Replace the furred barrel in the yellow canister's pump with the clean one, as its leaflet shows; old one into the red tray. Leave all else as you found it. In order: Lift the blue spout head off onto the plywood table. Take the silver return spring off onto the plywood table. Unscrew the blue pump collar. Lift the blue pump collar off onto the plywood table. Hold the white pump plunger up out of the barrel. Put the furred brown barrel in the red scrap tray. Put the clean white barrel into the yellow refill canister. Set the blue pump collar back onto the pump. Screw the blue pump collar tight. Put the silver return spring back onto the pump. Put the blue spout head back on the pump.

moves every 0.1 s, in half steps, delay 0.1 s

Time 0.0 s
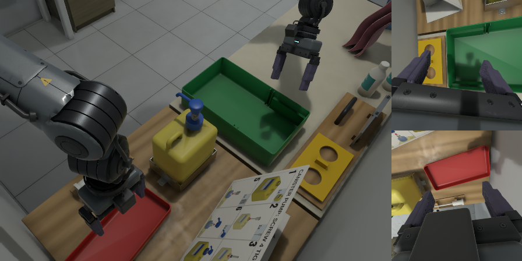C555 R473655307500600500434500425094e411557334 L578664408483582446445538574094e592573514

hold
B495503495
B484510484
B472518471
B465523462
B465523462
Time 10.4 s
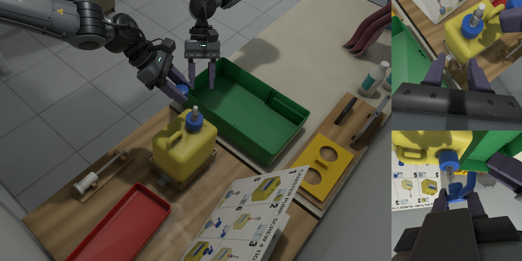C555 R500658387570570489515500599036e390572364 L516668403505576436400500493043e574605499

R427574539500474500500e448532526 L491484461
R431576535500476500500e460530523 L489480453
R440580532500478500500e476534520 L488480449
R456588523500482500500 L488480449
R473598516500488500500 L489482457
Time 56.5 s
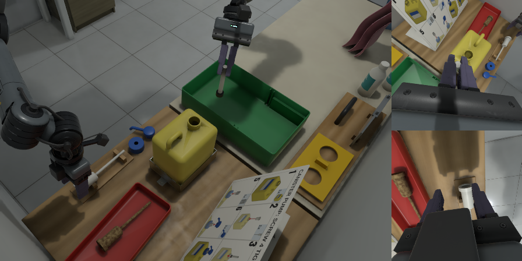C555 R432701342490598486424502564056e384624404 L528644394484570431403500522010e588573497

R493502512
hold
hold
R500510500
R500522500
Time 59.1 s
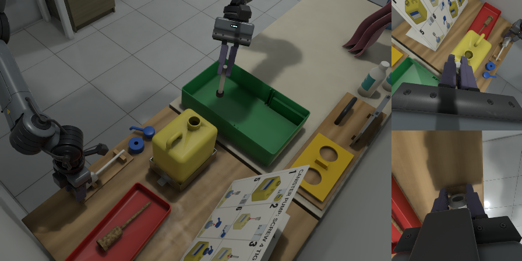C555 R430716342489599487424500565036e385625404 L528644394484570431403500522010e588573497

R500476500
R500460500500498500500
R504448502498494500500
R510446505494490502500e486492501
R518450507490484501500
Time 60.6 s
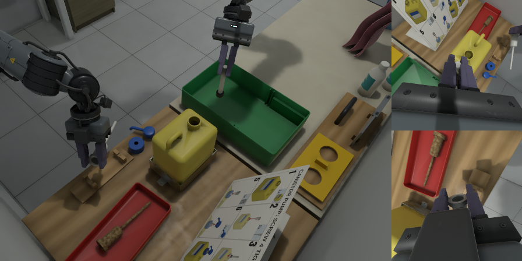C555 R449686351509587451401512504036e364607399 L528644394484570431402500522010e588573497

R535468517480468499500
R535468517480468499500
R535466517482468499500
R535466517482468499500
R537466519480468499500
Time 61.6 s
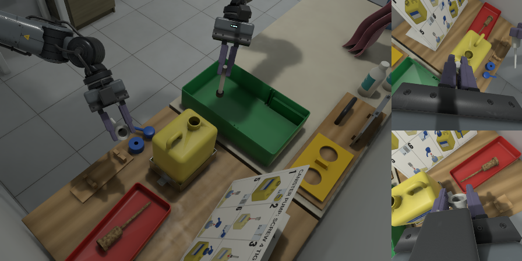C555 R470664361545561435415507447036e364600392 L528644394484570431403500522010e588573497

R552434524471490480500
R552432524470490478500
R554432524470490478500e528548522
R554432526470490478500
R554430526470490478500
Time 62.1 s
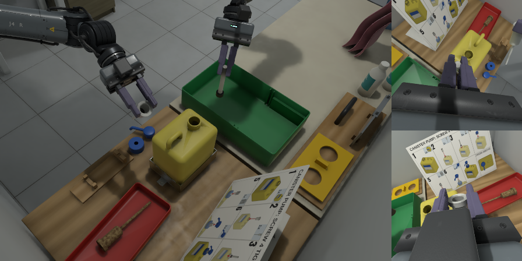C555 R485646368561531427422507437036e371613399 L528644394484570431402500522010e588573497

R552432530472488478500 L500500500
R552430530472488478500
R552430528470490478500
R554436528471490480500
R556442526473490480500e540522499
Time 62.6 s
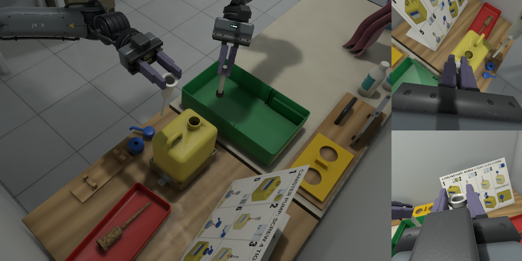C555 R499627376571498430430503429036e380622403 L528644394484570431402500522010e588573497

R557460518479490484500e546520495
R557480510487494489500e546520499
R546496503492496495500e540518503
R532504500496498498500e528512502
R516506499
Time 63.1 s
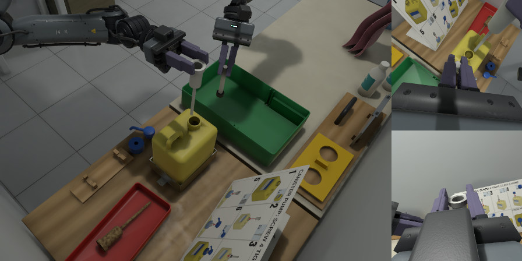C555 R513622379574483435434500425036e391627403 L528644394484570431402500522010e588573497

hold
hold
hold
hold
R500508500
R498518500
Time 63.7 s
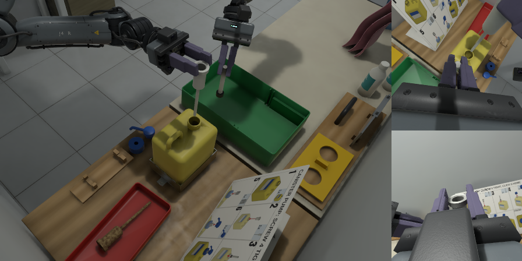C555 R513622379574483435434500425036e391627403 L528644394484570431403500522010e588573497

R498532502
R500548502500500498500
R500566502
R500578502
R498582500
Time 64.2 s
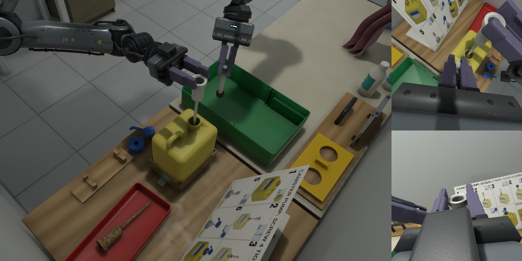C555 R513637379574482435434501425036e393630408 L528644394484570431402500522010e588573497

R500582500e519514519
R500578500
R500572500
R500564502
R500558502
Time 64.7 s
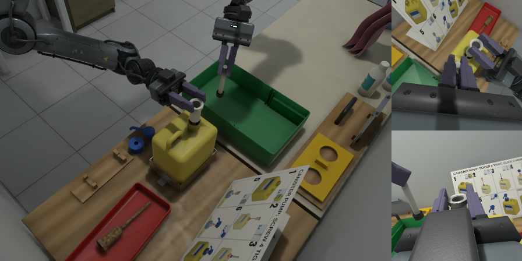C555 R513658379574482435434501425036e398634415 L528644394484570431402500522010e588573497

R500552500
R500546498
R500538498
R500530500
R500520502
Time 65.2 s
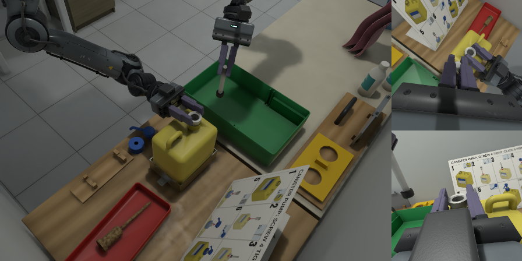C555 R513670379574482435434501425036e403637420 L528644394484570431402500522010e588573497

R500512500500500500514
hold
hold
hold
hold
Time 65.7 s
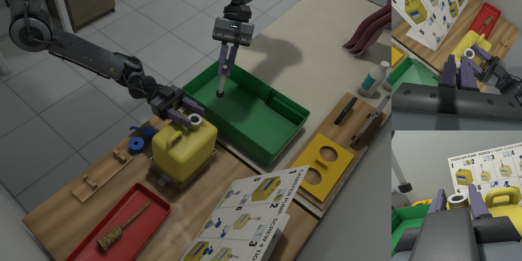C555 R513671379574482435434501425050e404637421 L528644394484570431403500522010e588573497

hold
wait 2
R489502509 L494500496
R476506520500500502516e482498501 L489500489
R460508529502498506500e466492496 L479502482500502500500
R454506531501496510500e451486490 L474504474
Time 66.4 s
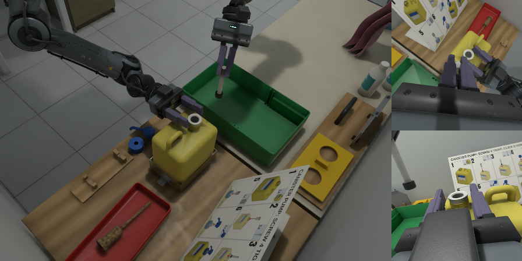C555 R511672381574483435434501425050e402637421 L526644393484570431403500522010e587573495

R458502523503492516500 L466502467
R465498510504488524500 L464502465
R472492500504484530500 L465502463
R474492494504484534500 L465504463
R476492494506484534500 L466504469
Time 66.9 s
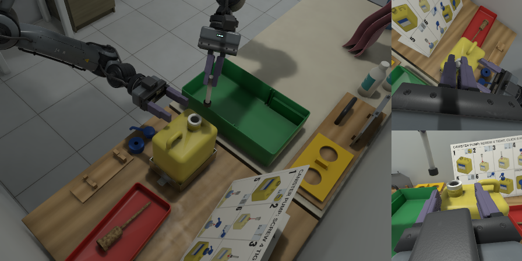C555 R499672386582503443443490418066e382626408 L517645383483570431403500523010e580576482

R476490494506484534500 L470502474500502500500
R476490494506482534500 L479500478
R474490494506482534500 L487502485
R474490494504484534500 L494504494
R474492494506484534500 L500510500
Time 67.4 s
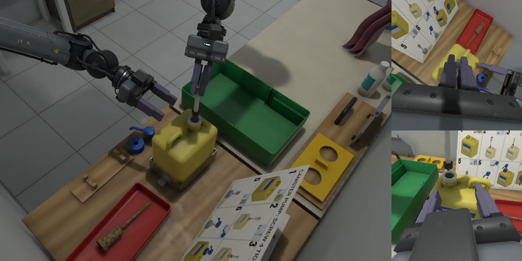C555 R492669384584533457462478410066e370608394 L510646377483570431403500524010e576577477

R474492494506484534500 L500518502
R473492492506484534500 L500524500
R474504496506482534500 L500530500
R476516500506482534500 L500536500
R478530502506484534500 L500542500e492516497
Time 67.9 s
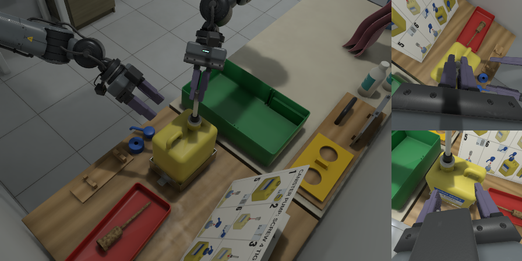C555 R485669383574561471485473405066e366592384 L511652377483570431403500524010e575581477

R478540502506484534500 L500548502
R478548504505484536500 L502546502
R479550507505484536500 L500540502
R479552507506484534500 L500530500
R478550504508484535500 L500518500500500500526
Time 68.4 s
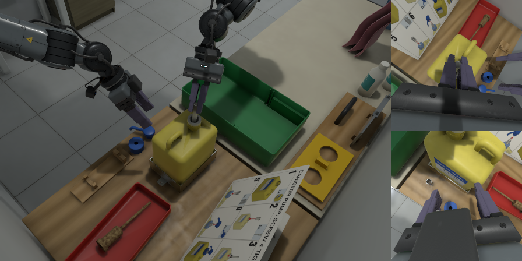C555 R479681384553583484508477403066e373593380 L510664378483570431403500524010e572586476

R478548504507484537500e552522480 L500510500
R478548504505484536500
R478548504505484536500
R475548506505484536500
R478546504506484534500
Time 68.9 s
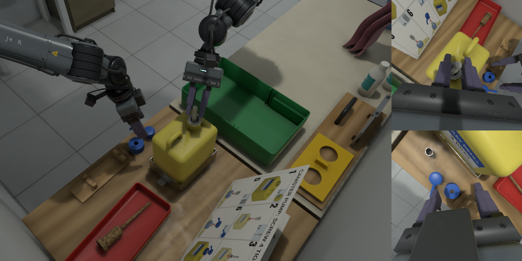C555 R473694385524597495528488405066e387600376 L510666378483570431403500524036e572587476

R480544505506484532500 L500498502
R484536505504488526500 L501488510
R488524503503484518500 L504480522500500500509
R494512502499450510500 L505480540500498500500
R498504502500414504500 L502488558502496498500
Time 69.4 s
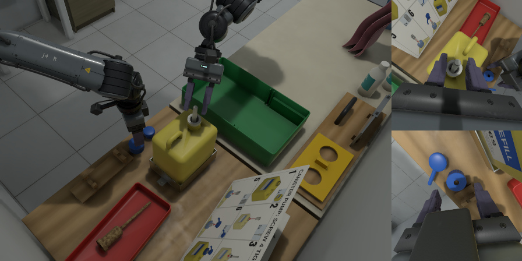C555 R468703386501600500547500412066e400605376 L511663381483570431403500524036e576585480

R500500502500398500500 L497512576504494498500
R500500500500396500500 L492536584506492500500
R498500500500396500500e513480485 L486554589506492500500
R500500500500396500500 L486560589506492498500
R500500498500394500500 L486560585506490498500e498530528
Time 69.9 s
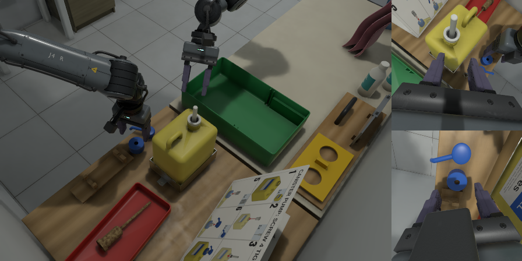C555 R468703386500600500599500488066e403600372 L509671403488574433402500517045e579591491

R500500502500394498500 L487554575506492498500
R500500500500394498500 L490540555504494498500
R500500500500396500500 L493526536502496500500
R502498498500396500500 L497512516
R502498500500394500500
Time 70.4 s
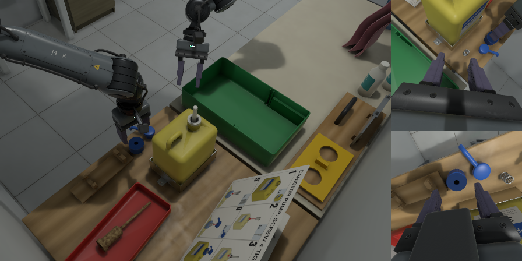C555 R468704386500600500570500571066e405597370 L507681418493576436401500511045e578595495

R500500500500394500500e517478487
R500500500500394500500
R500500500500396500500
R498500502502396500500
R500500500502394500500
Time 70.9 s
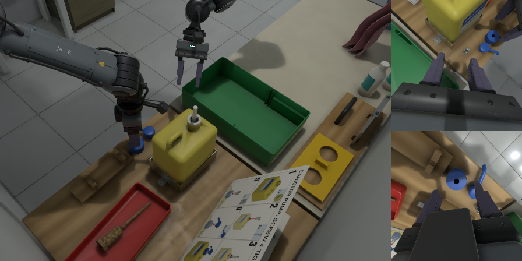C555 R468703386500600500468500595066e410591366 L507682419493576436401500511045e578595495

R500500498500402500500
R500508500500440500500
R500516502500480500500
R500518502
R500518500
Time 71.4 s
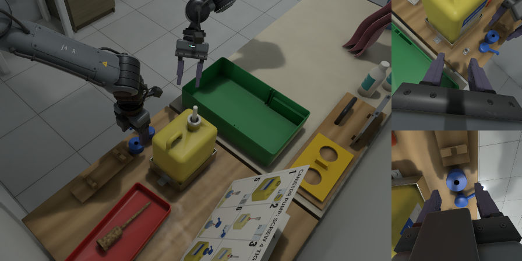C555 R468706386500600500422500562066e413590365 L507682419492576436401500511045e578595495

R498512498500500500500
hold
hold
hold
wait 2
R500508500
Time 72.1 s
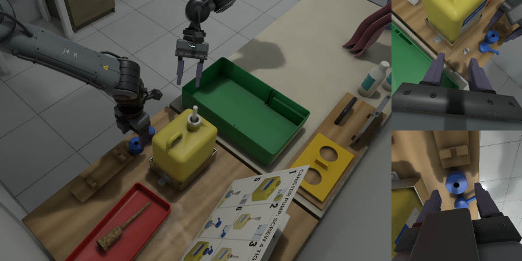C555 R468708386500600500422500562066e413591366 L507682419492576436401500511045e578595495

R500520500
R502534500
R502542500
R500540500
R498534500
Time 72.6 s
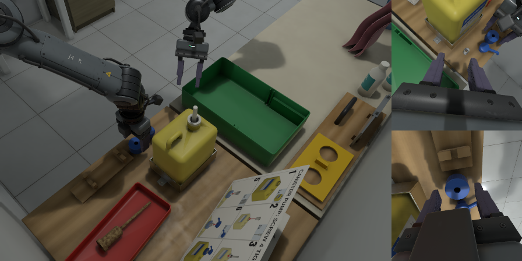C555 R468715386500600500422500562066e416596368 L507682419493576436401500511045e578595495

R498524500 L500500500
R500512500
R502504500
R500502500
hold
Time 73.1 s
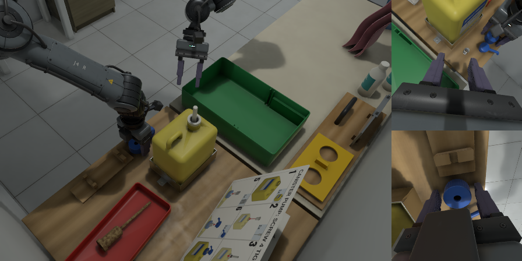C555 R468720386500600500422500562066e417597369 L507682419492576436401500511045e578595495

R498500500500500500460
R500500500500500500460
R500500500500500500460
R500500500500500500460
R500500500500500500460
R500500500500500500490
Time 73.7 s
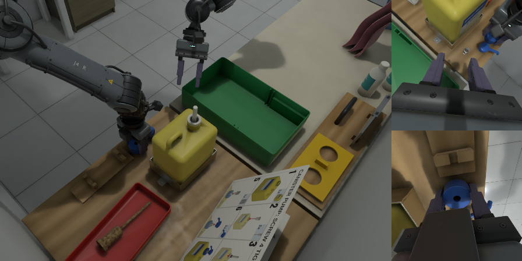C555 R468720386500600500422500562048e417598369 L507682419492576436401500511045e578595495

R500500500500500500490
R500500500500500500490
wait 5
R500486500
R500468500
R500442500
R500420500
R500406498
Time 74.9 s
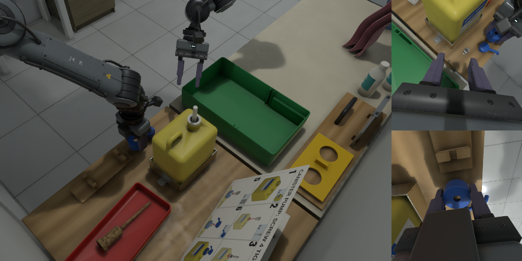C555 R468710386500600500422500562048e413591366 L507682419492576436401500511045e578595495

R502398498e479446478
R510398499502494500500e493442479
R520404497502488500500e503450484
R534410494500480502500
R548416495500472502500
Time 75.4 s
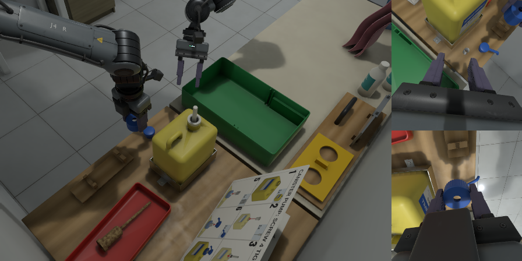C555 R471683385501600500418500557048e411577361 L507682419492576436401500511045e578595495

R561422494500466500500
R565426493500464500500
R565426493500464502500e561440492
R567428493500464500500e570422497
R573438489500468500500e572430503
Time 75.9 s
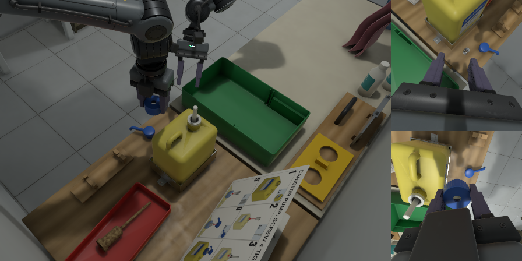C555 R488662383500600500404500527048e427563359 L507682419492576436401500511045e578596495

R575456489502476500500e569446511
R577478492500484500500e573462517
R575496491500492500500e571480519
R557508494500496500500
R538508497
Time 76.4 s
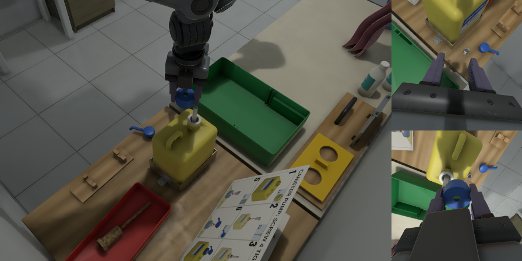C555 R508654381500600501401500511048e445554363 L507682419493576436401500511045e578595495

R518506497
hold
hold
R500500500
L500502500
R500504500 L494512496500496500500
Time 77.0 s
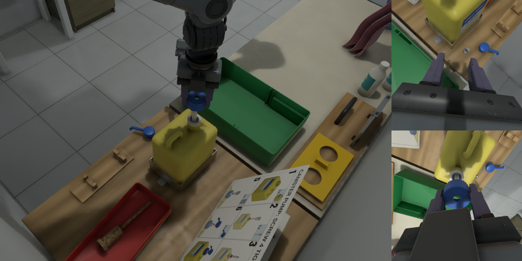C555 R511656380500600500401500510048e447555364 L507682419492576436401500511045e578595495

R500514500 L485528489500492500500
R500528502 L473550480500488500500
R500542502 L466570473500484500500
R498550500 L458582469500482500500
R498552500 L458582469500480500500
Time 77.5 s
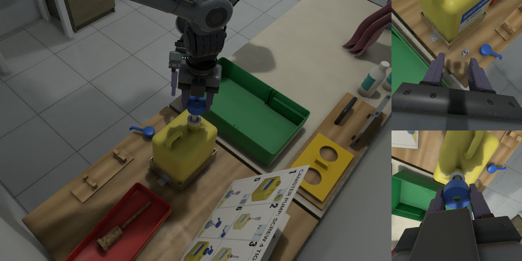C555 R512663381500600500401500510048e449560365 L500695414499576435400500501045e565608488

R500546500 L464570473500484500500
R500540502 L473552480500488500500
R502530500 L487526489
R500522500500508500500 L496508498500498500500
R502510500500546500500
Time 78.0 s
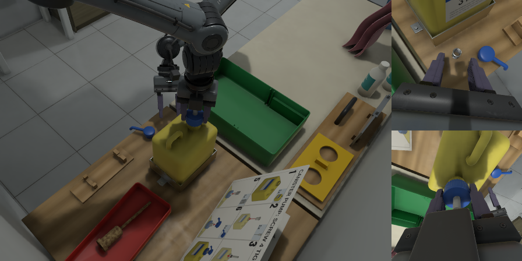C555 R511674381500600500401500511048e450566366 L493709408506576436401500490045e553616484

R502502500500588500500
R500500500500606500500
R500502498500608500500
R500502498500608500500
R500500498500608500500
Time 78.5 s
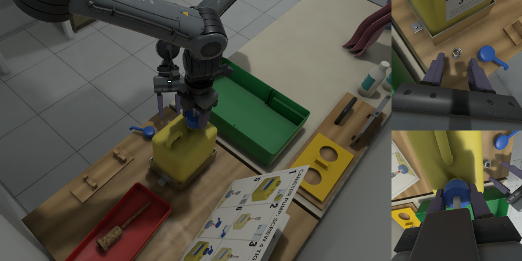C555 R512675381500600501443500582048e447574366 L493709408506576436401500490045e553616484

R500500498500608500500
R500500498500610502500
R500500498500610502500e500512502
R500500498500608500500e500500498
R500500500500608500500
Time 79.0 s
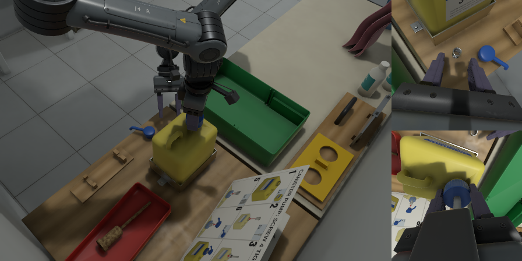C555 R512675380500600500542500591048e445578366 L493709408506576436401500490045e553617484

R498502500500610502500e500498500
R498502500500610500500
R498502500500608502500e502498500
R498502500500608502500e502496500
R498502500500610502500e500496500
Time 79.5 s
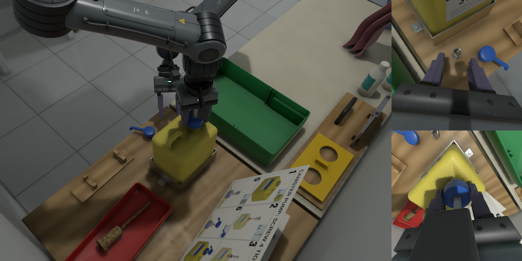C555 R511675380500600500599500510048e445578366 L493709408506576436401500490045e553617484

R498502500500610502500e502502502
R498502500500608502500e504502502
R498502500500610502500e502504502
R498502502500610502500e504498500
R498502502502608500500
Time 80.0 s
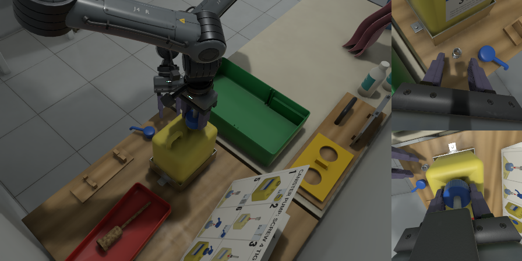C555 R511675380500600500558499419048e445579367 L493709408506576436401500490045e553617484

R500502502502608500500e500500500
R500502502502610502500
R500504502502610500500e502498500
R500504502502610500500 L500500500
R500504502502602500500e496510502
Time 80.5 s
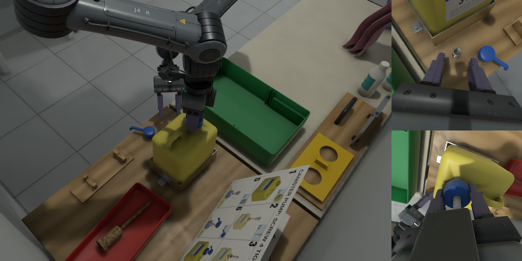C555 R511675380500600500460500408048e445580367 L493709408506576436401500490045e553617484

R500504502500562500500
R500504502500522500500
hold
hold
R500502500502498500510
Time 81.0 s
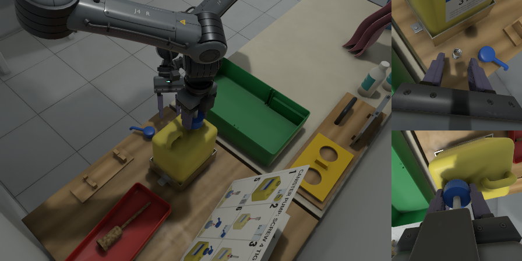C555 R511675381500600500428500431048e445580367 L493709408506576436401500490045e553617484

hold
hold
hold
hold
R500500500500500498500
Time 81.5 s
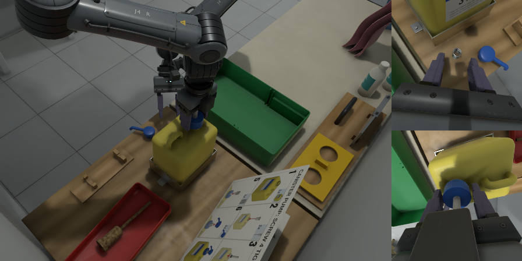C555 R511676381499600500428500430058e445580367 L493709408506576436401500490045e553617484

R500500500500492498500
R500500500500454500500
R502500500500412500500
R502500500500394500500
R500500500500392500500
